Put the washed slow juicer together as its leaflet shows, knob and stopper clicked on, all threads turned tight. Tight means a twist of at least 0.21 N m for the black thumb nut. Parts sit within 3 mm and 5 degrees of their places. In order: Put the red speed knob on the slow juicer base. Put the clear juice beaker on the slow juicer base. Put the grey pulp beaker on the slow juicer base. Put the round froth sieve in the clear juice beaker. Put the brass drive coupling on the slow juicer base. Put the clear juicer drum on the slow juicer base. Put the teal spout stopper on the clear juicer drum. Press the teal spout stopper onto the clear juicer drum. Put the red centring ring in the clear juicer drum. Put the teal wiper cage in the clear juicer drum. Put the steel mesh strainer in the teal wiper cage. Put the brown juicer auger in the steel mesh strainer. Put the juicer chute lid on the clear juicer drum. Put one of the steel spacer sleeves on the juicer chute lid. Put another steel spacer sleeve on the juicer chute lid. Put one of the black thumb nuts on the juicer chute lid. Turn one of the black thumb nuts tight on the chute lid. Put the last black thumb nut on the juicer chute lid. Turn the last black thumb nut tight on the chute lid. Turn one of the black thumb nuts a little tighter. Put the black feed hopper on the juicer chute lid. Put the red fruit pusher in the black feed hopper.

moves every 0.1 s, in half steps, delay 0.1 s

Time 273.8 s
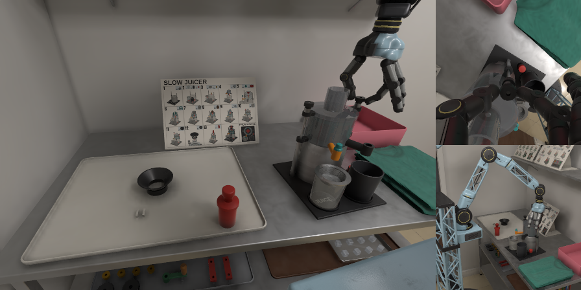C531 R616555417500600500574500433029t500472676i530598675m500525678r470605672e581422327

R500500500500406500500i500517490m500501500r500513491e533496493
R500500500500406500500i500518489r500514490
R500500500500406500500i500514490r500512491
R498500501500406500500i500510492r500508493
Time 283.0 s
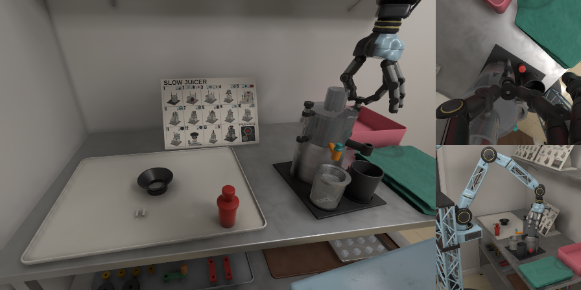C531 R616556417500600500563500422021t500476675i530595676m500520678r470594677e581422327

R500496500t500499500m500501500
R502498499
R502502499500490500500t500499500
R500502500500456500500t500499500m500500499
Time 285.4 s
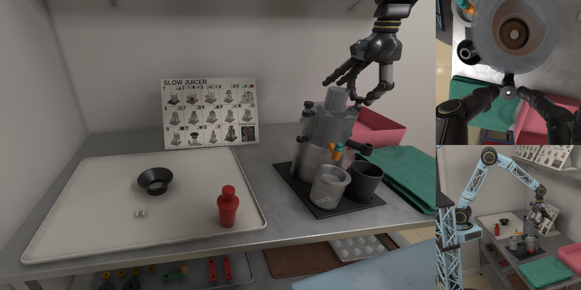C531 R616556417500600500460500592026t500474676i530624658m500523678r470621661e601421323

R500500500500430500500t500501500m500497499
R500500500500466500500t500505498i500499500m500490496r500502498
Rt500509496i500496503m500482493r500498501
R500500500500500500500t500513495i500493506m500478491r500494504
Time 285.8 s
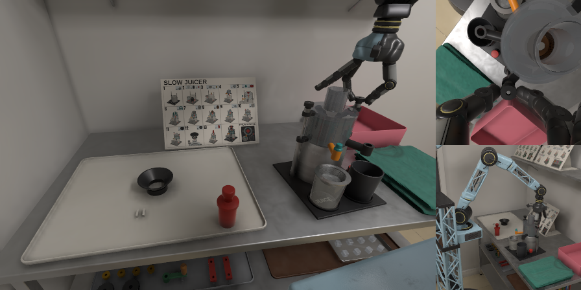C531 R616556418500600500422500563023t500475676i530622659m500522678r470620661e605421322

Ri500493505m500479492r500494505
Ri500495504m500479492r500496503
R502498499500508500500i500495503r500498501
R502498499500540500500i500494504r500498501
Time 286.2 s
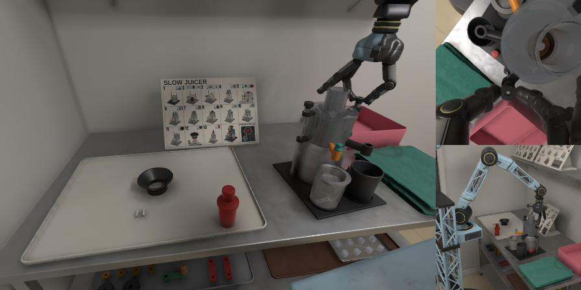C531 R616556418500600500422500562021t500476675i530612667m500521678r470610669e605421322

R499498498500574500500
R499498498500592500500t500512496i500494503
R500498500500596500500
R500498500500594500500i500496502
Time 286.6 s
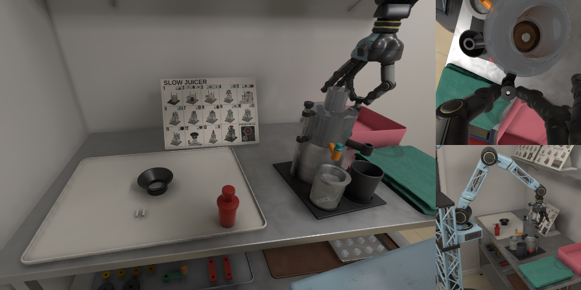C531 R616556418500600500455500589021t500477675i530606671m500521678r470604673e601421323

R500498500500594500500i500495503
R500498500500594500500
R500498500500594500500
R500498500500594500500
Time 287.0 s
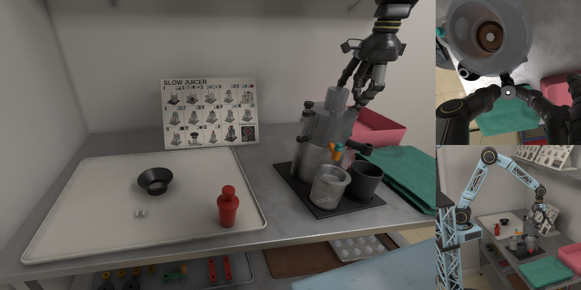C531 R616556418500600500520500598021t500476675i530600675m500520678r470603673e597421324

R500498500500594500500
R500498500500594500500
R500498500500594500500e484500502
R500498500500594500500
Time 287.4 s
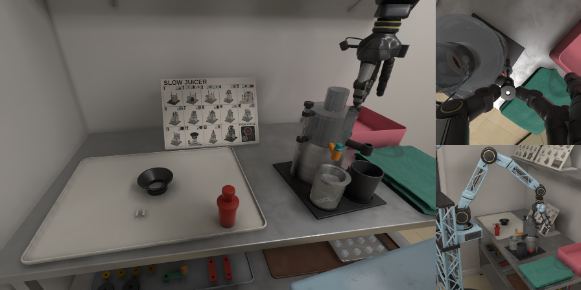C531 R616556417500600500576500565021t500476676i530598675m500520678r470603673e592421325

R500498500500594500500
R498498501500592500500
R500498500500594500500
R500498500500594500500
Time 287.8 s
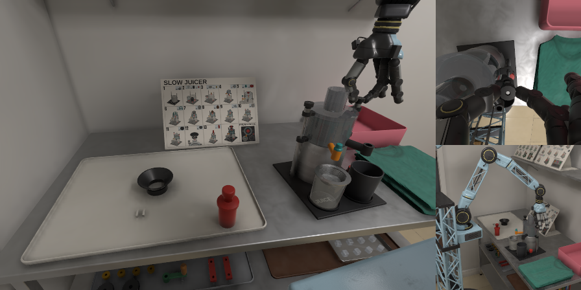C531 R616556417500600500600500504021t500476676i530598675m500520678r470603673e588421326

R500498500500594500500
R500498500500594500500
R500498500500594500500
R501498502500594500500
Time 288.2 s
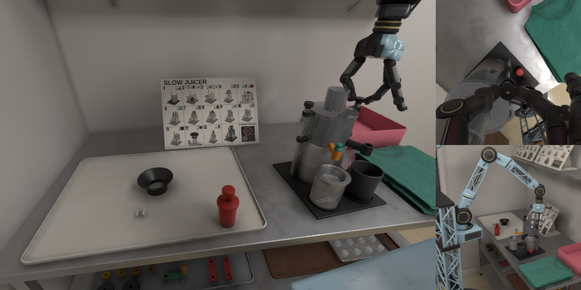C531 R616556417500600500581500441021t500476676i530598675m500520678r470603673e583422327

R501498502500574500500t500507498m500490497r500502499
R501496502500538500500t500499500m500499500r500501500
Rm500501500
R500500500t500499500
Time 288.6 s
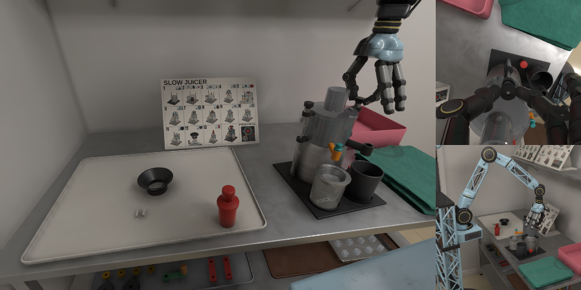C531 R616556417500600500542500409022t500476676i530598675m500521679r470604673e579423328

R500502500500478500500t500499500m500500499r500499501
R500502500500442500500t500498500i500502499m500500499r500500501
R500500500500414500500t500494500i500505497m500505499r500503498
R502500499500404500500i500514491m500505499r500509494
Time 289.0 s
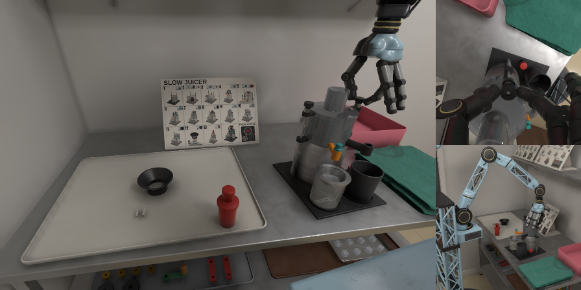C531 R616556418500600500557500418026t500474676i530599675m500524678r470604673e580422328

R500500500500404500500i500519487r500517488
R500500500500406500500t500499500i500516489m500501500r500513491
R500500500500406500500t500501500i500513491r500513489
R499500498500406500500i500507494
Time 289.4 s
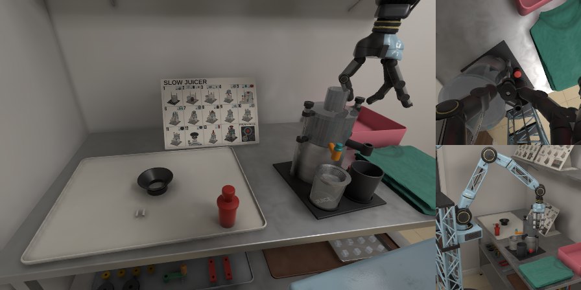C531 R616556418500600500596500472035t500469676i530616664m500528678r470613667e585422327

R499500498500406500500i500504496r500509492e531496491
R500500500500406500500i500503498
R499500498500406500500t500499500
R498500499500406500500r500503497
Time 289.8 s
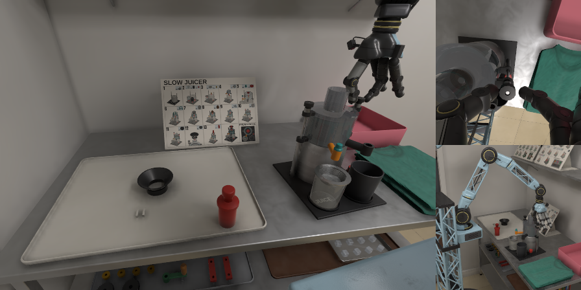C531 R616556418500600500593500537033t500471676i530621661m500527678r470619662e591421325

R499498498500408500500i500502498r500503497
R502500499500408500500r500503497
R500500500500406500500r500506494
R500500500500406500500
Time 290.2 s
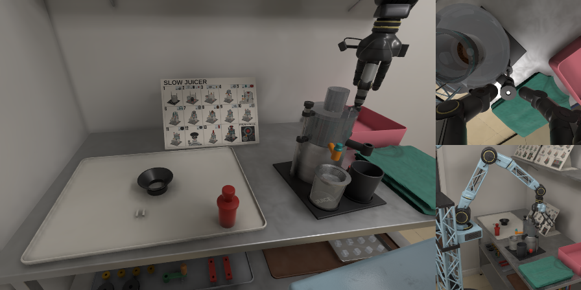C531 R616556417500600500550500586034t500470676i530625657m500527678r470618663e595421324

R500500500500406500500t500501500
R502500499500406500500t500504500m500497500
R500500500500408500500t500505500m500496500
R500500500500408500500t500505500
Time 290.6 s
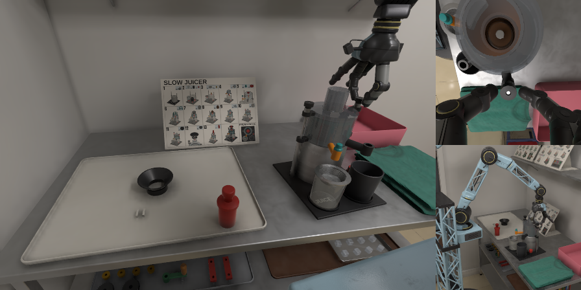C531 R616556417500600500485500599032t500471676i530625657m500527678r470619662e599421323

R500500500498406501500t500505500m500496500
R500500500498418501500t500505500m500496500
R500500500500480500500t500502499m500498499
R500500500500548500500t500506498i500495504m500490497r500503497
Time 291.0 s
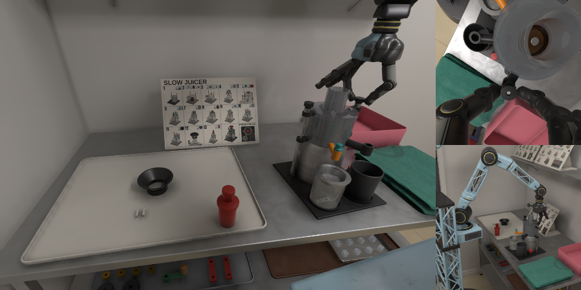C531 R616556417500600500429500571025t500475676i530625656m500524678r470619662e604421323

R498500501500588500500t500511495i500493506m500482493r500499501
R500500500500596500500t500513495i500493506m500480492r500496503
R500498500500596500500t500514495i500492506m500481493r500494504
R500498500500594500500i500492506r500494505
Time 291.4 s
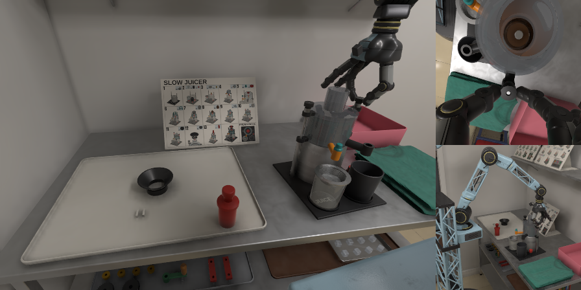C531 R616556417500600500469500595022t500477675i530619662m500522677r470616664e600421323

R500498500500594500500i500492506r500492505e484500500
R500498500502594499500i500492505r500492505
R500498500500594500500i500492505r500493504
R500498500500594500500i500492505r500493504
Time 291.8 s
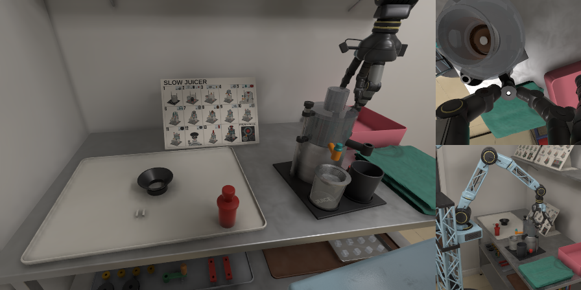C531 R616556417500600500534500594021t500477675i530610668m500521677r470607670e596421324

R501498502500594500500i500492505r500494503
R500498500500594500500i500492504r500495503
R500498500500594500500
R501498502500594500500r500497501
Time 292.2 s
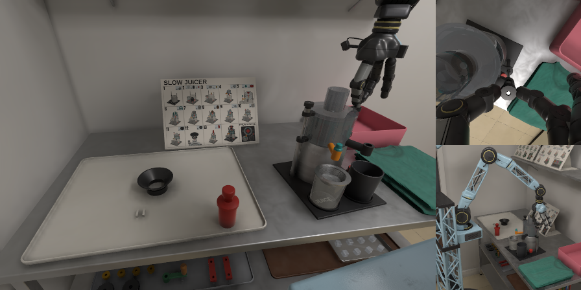C531 R616556417500600500585500552021t500477675i530600674m500521677r470600674e592421325

R500498500500592500500i500497501r500499500
R500498500500592500500
R500498500500594500500r500497501
R502498499500594500500
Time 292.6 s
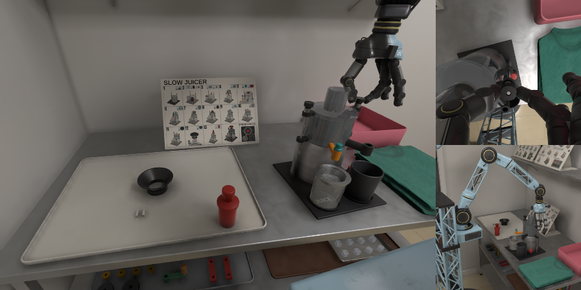C531 R615556417499600500599501489021t500477675i530595676m500521677r470598675e587422326

R502498499500594500500
R502498499500594500500
R500498500500596500500
R500498500500578500500t500507498m500491497
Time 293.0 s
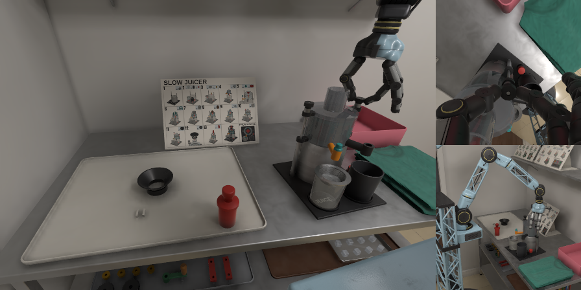C531 R616556417499600500571501430021t500477675i530595676m500521677r470595676e581422327

R500496500499542498500t500499500m500499500
Rm500501500
R502500499t500499500
R500504500m500500499
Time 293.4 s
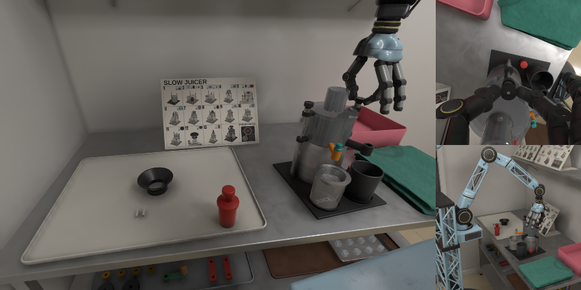C531 R616556418500600500542500409024t500475676i530595676m500523678r470594676e578423328

Rt500499500m500501500
Rt500496500m500504500
hold
Ri500505497r500506497
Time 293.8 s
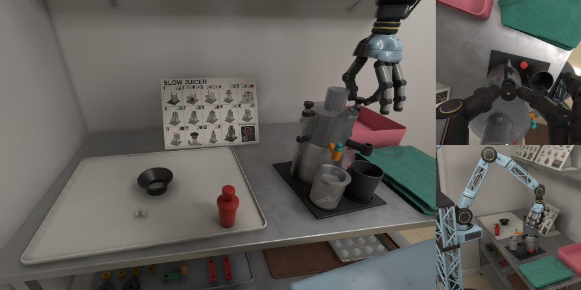C531 R616556418500600500542500409027t500474676i530595676m500524678r470594676e578423328

R500500500501494502500i500516491r500516491
R502500499500462500500t500499500i500517491r500520488
R502500499500426500500i500521487r500519488e529494494
R500500500500406500500i500515489r500515489
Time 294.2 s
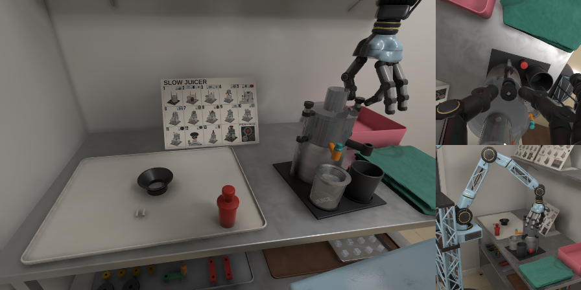C531 R616556418500600500551500414033t500471676i530608669m500527678r470608669e579423328

R500498500500404500500i500510492
R499498498500404500500i500505495r500506495
R498500499500406500500i500503497
R500500500500406500500
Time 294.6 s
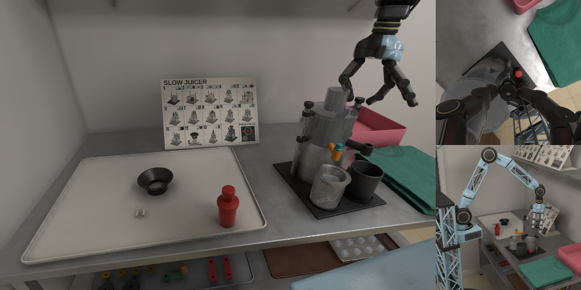C531 R616556418500600500593500464033t500471676i530623659m500527678r470623658e585422327

R500500500500408500500
R500498500500408500500
R499500498498406501500t500499500i500501500
R498502499500406500500
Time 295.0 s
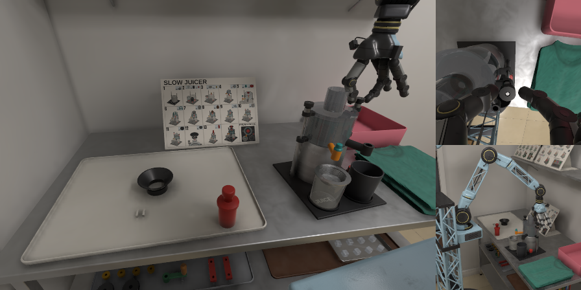C531 R616556418500600500596500529032t500472676i530624657m500527678r470624657e590421326

R500500500500406500500
R502500499500406500500
R502500499500406500500
R500500500500408500500
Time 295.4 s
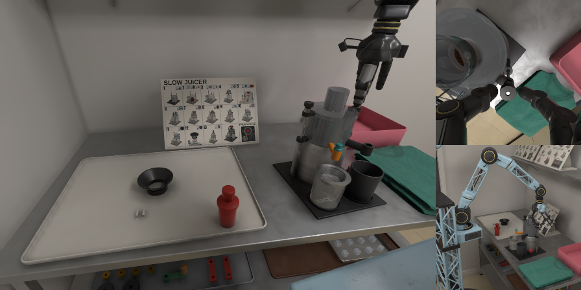C531 R616556418500600500557500582033t500470676i530625657m500527678r470624657e594421325

R499498498500408500500
R499498498500406500500t500503500m500498500
R500500500500406500500t500505500m500496500
R500500500500408500500e530502496
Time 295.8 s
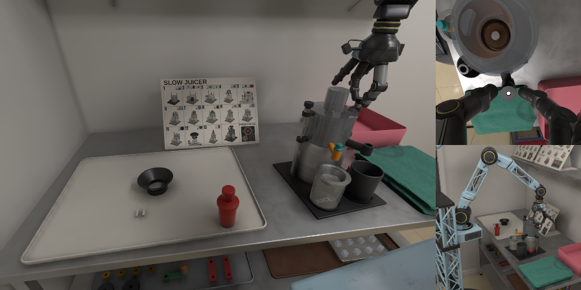C531 R616556417500600500494500600033t500471676i530625657m500527678r470624657e598421324

R502500499500408500500t500505500m500496500
R502500499500406500500t500505500m500496500
R500500500500446500500t500501500m500499500
R500500500500518500500t500505498i500498502m500491497r500497502
